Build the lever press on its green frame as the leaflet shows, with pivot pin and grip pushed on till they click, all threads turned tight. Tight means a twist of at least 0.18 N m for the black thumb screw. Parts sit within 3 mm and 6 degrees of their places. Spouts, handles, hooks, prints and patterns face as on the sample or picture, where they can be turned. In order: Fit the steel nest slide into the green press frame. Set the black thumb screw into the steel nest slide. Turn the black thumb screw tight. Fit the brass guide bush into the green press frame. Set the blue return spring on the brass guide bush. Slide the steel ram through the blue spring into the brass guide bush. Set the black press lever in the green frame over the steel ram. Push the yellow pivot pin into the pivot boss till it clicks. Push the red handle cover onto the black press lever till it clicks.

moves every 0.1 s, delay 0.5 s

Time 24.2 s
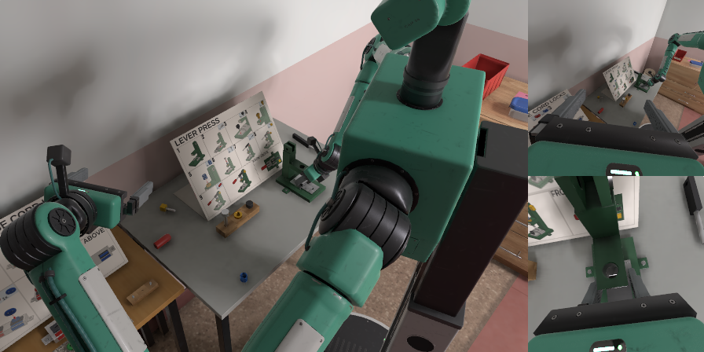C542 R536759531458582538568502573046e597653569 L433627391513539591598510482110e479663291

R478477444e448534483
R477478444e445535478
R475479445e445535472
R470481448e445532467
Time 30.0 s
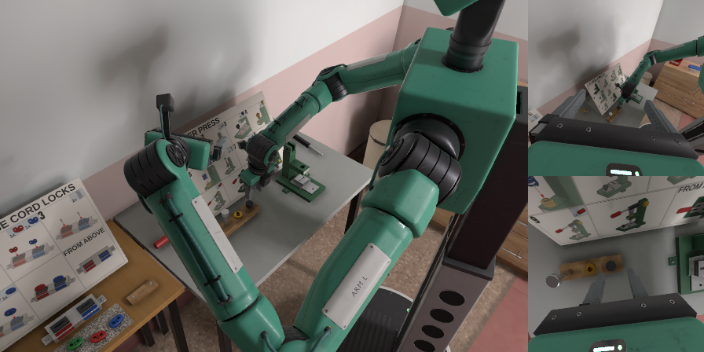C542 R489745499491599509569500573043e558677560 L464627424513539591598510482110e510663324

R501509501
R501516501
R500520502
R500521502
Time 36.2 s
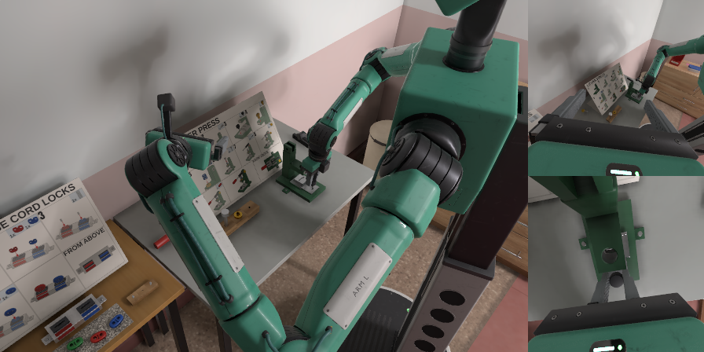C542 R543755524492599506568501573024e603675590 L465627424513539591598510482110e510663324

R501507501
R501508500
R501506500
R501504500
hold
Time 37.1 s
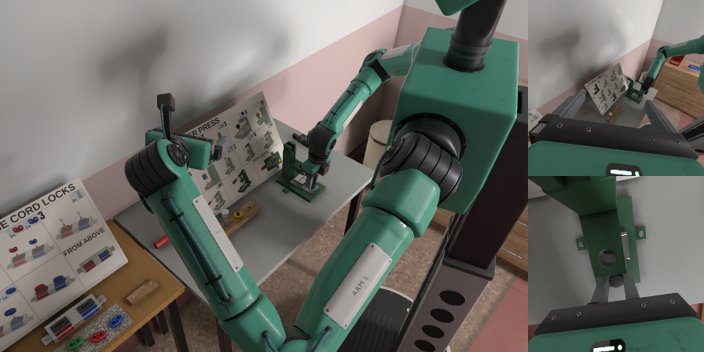C542 R543759524492600506568500573024e604676589 L464627424513539591598510482110e510663324

R503501501499547500500e505514492
R504501501500556501500
R504501500500559500500
R504501499500560500500
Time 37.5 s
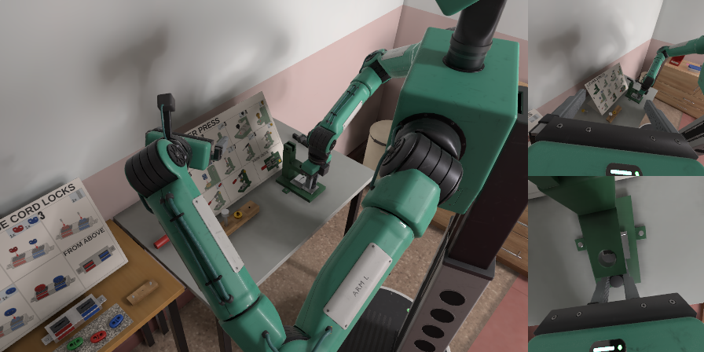C542 R543759525493599507574501568024e604677589 L464627424513539591598510482110e510663324

R504501499500559501500
R504501498500560500500
R504500497500560500500
R503501497500560500500
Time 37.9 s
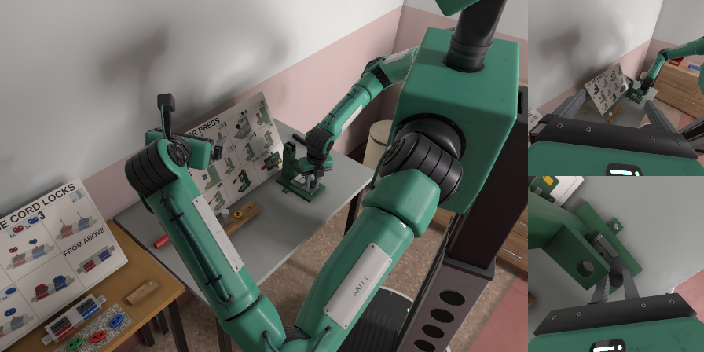C542 R544759525499600510600500507024e607684585 L464627424513539591598510482110e510663324

R503501496500560500500e515516485
R502501496500559500500
R501501496500559500500
R501501496500559500500
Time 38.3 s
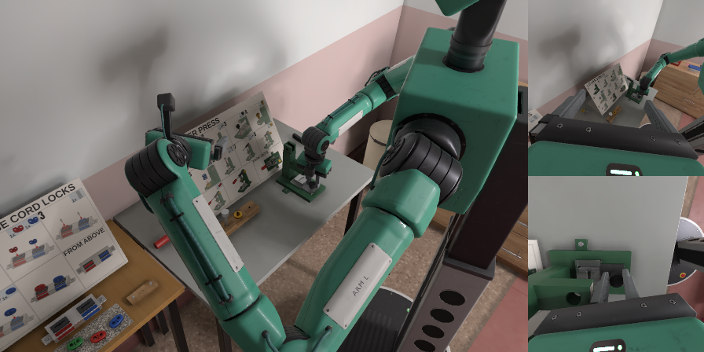C542 R545759525508599507571499430024e613692579 L464627424513539591598510482110e510663324

R500501496500559500500
R500501497500559500500
R499501497500559500500
R499501497500559499500
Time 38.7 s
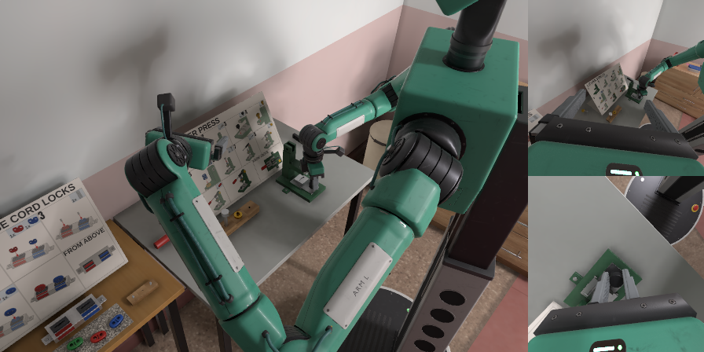C542 R546759523510599498494499400024e620699572 L464627424513539591598510482110e510663324

R499501498500559499500e518518468
R499501498500559499500
R499501499499559499500
R499501500499559499500
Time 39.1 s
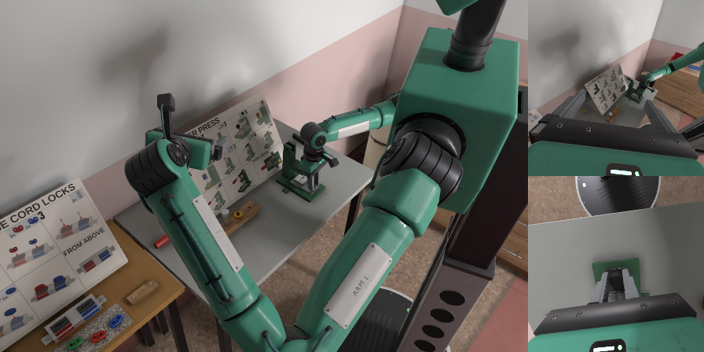C542 R545759522507599491428499431024e626705565 L464627424513539591598510482110e510663324

R499501500499559499500e511517451
R500501500499558499500
R500501500499554499500
R501501500499541499500e500511450
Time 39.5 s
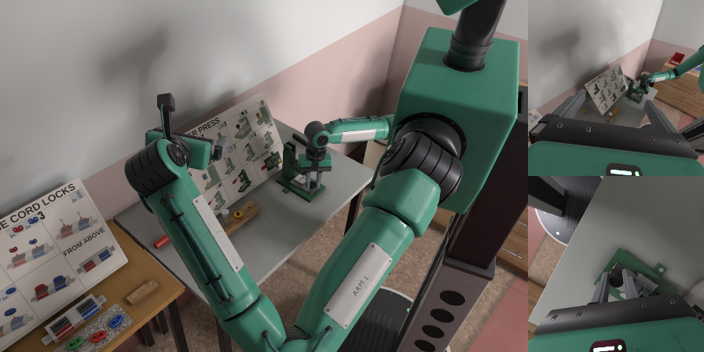C542 R544759522499599489400499508024e634712552 L464627424513539591598510482110e510663324

R502501499499526499500e498507457
R503501498499513499500
R503501498
hold
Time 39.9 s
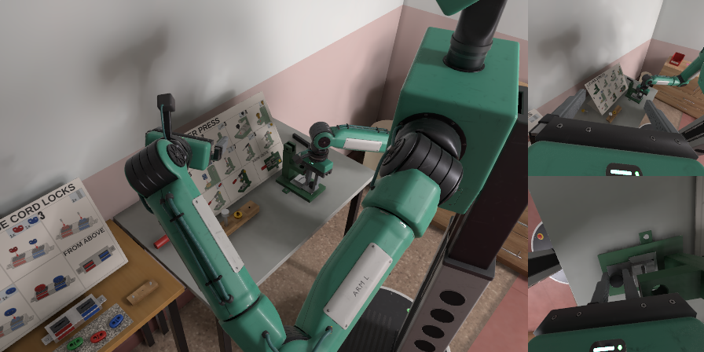C542 R543759523491599493439500579024e639719532 L464627424513539591598510482110e510663324

hold
R503501498499500499510
R503501498499500499509
hold
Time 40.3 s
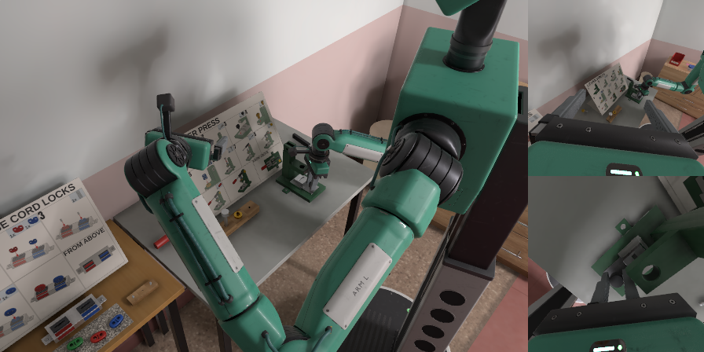C542 R542759524489599498477500597024e639722516 L464627424513539591598510482110e510663324

hold
R500498500499500500500
R501496500499497500500e497501496
R501492500500492501500e497501494
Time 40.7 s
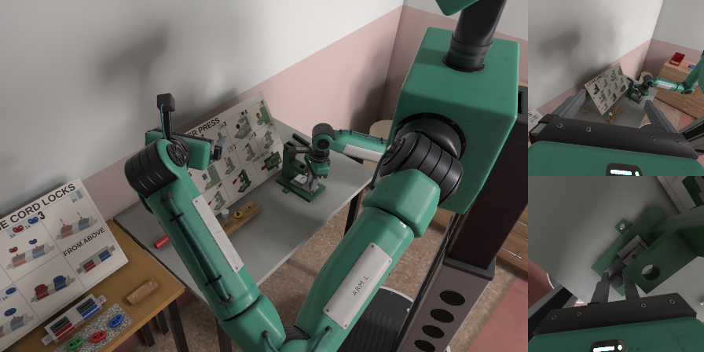C542 R543759523489599497477500597034e640722515 L464627424513539591598510482110e510663324

R502489499500478501500e497500507
R503487499500463501500e498496536
R504491499500451500500e497491557
R505495499500444500500e494487562
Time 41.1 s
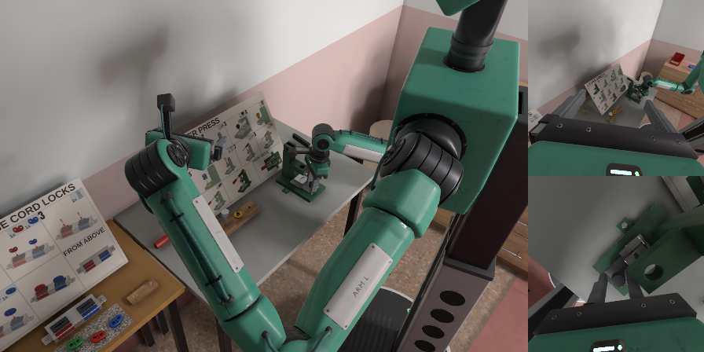C542 R543759523490599496476501597033e639722515 L464627424513539591598510482110e510663324

R505499499499440500500e491485558
R505499498499440501500e488483552
R505499498499440501500e485482548
R505499499499441500500
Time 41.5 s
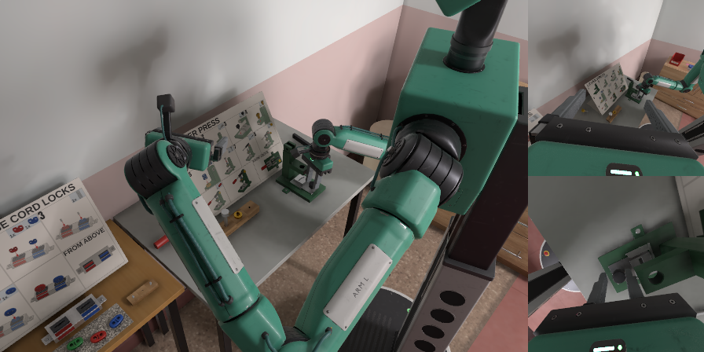C542 R543754522492599492434500575033e639720526 L464627424513539591598510482110e510663324

R505500502500440500500
R504500503499440500500
R502500504499440500500
R501501504499441500500
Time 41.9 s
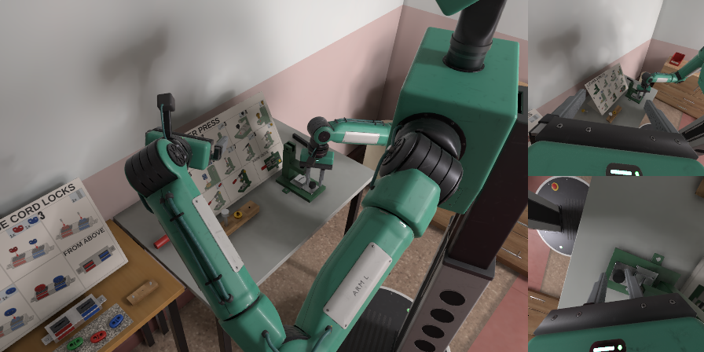C542 R545754521500599489400499498033e635714549 L464627424513539591598510482110e510663324

R500505505500445500500
R500509505500453501500
R500510503499468501500
R501508502499484500482
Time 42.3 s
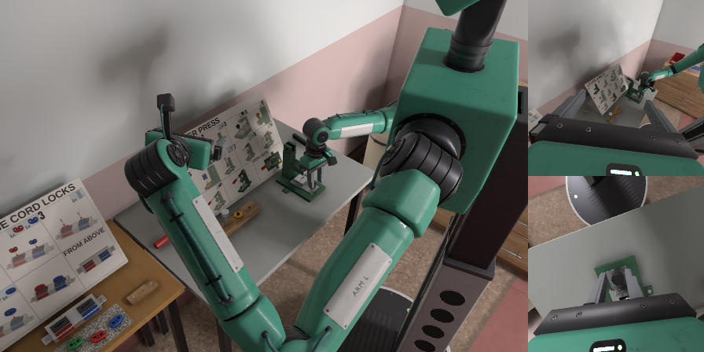C542 R546754521507599492429499430033e629708561 L464627424513539591598510482110e510663324

R501504501500494500500
hold
hold
R501501500500502500500
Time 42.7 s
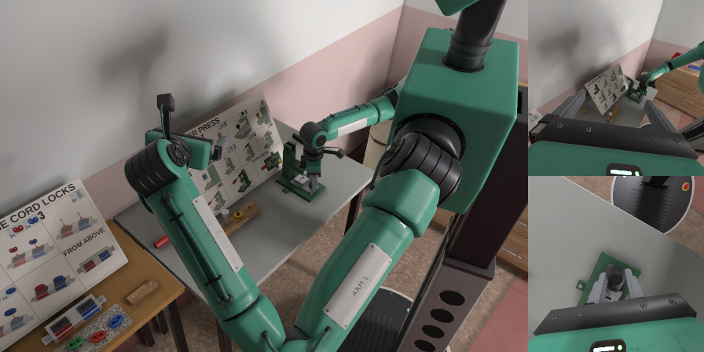C542 R546758523510599499499499400033e621700571 L464627424513539591598510482110e510663324

R501501499500507500500
R501501499500516500500
R501501498500531500500
R500501497500544500500
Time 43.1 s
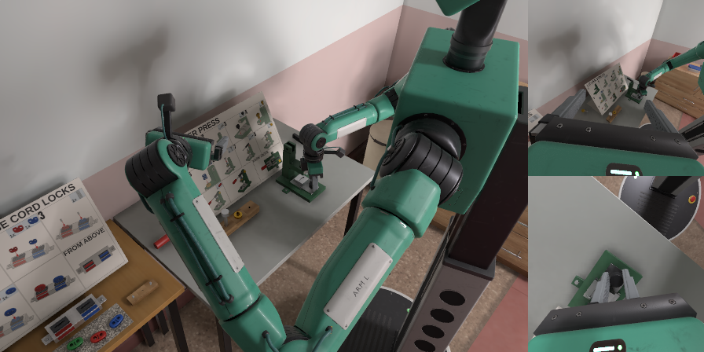C542 R546759524510599499504499400024e620700572 L465627424513539591598510482110e510663324

R500501497500552500500
R499501497500555500500e516516476
R499501497500556499500
R499501498500556499500
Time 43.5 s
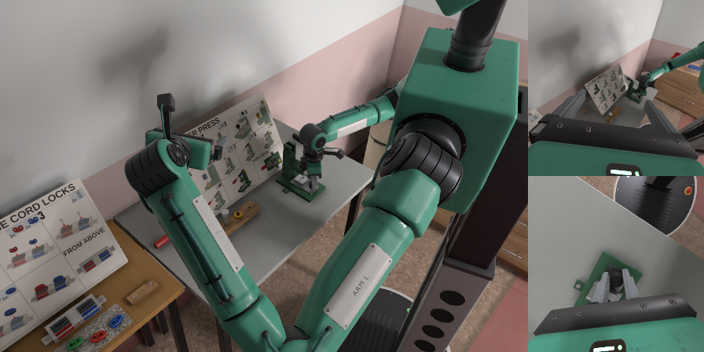C542 R546759523510599498489499401024e621701571 L464627424513539591598510482110e510663324

R499501498500556499500
R499501499500556499500
R499501499500556499500
R499501500499556499500e512516457
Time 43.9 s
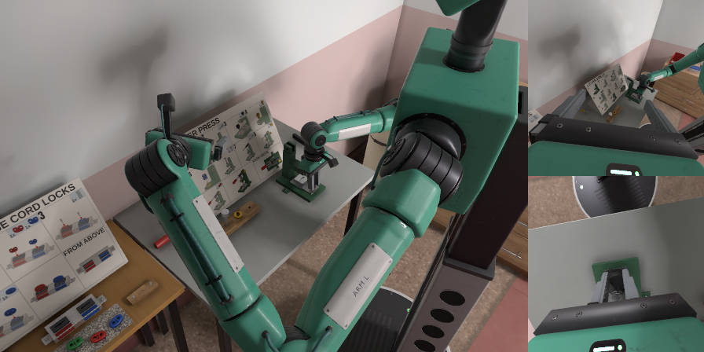C542 R545759522506599490419499441024e629708560 L465627424513539591598510482110e510663324

R499501500499556499500
R500501501499555499500
R501501501499554499500e504511447
R501501501499551499500
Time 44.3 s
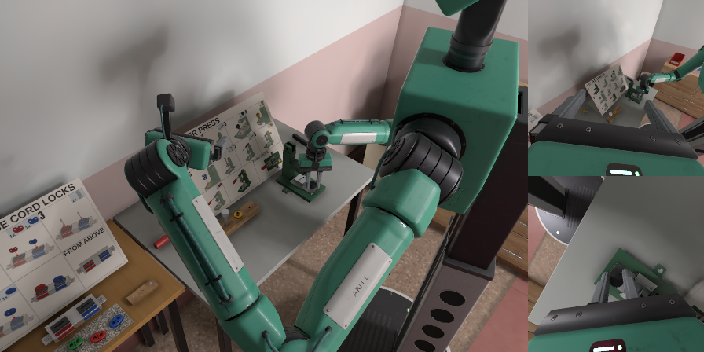C542 R544759522497599489401499516024e636715544 L464627424513539591598510482110e510663324

R502501500499539499500e497506450
R503501499499526499500e495504456
R503501499498513499500
hold
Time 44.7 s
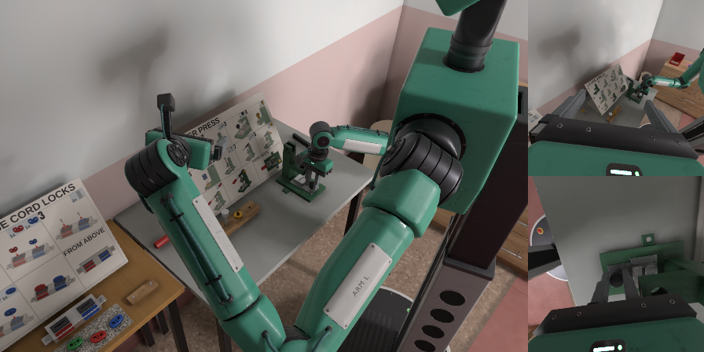C542 R543759523491599493440500580024e639721524 L464627424513539591598510482110e510663324

R503501498499502499500
hold
hold
R503501498499501499510
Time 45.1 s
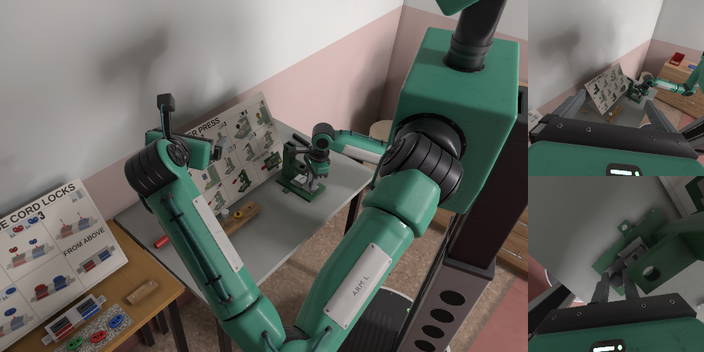C542 R542759524489599497476500597024e638723509 L464627424513539591598510482110e510663324

R503501498498501500509
R502501500499501500500
R502500501
hold
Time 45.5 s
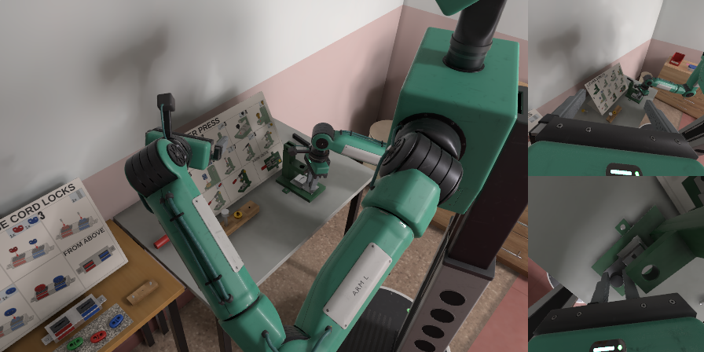C542 R542759524489599498477500597024e638723508 L464627424513539591598510482110e510663324

R501496501500496500500
R501493500500490500500
R502490499500475501500
R504489498499460501500
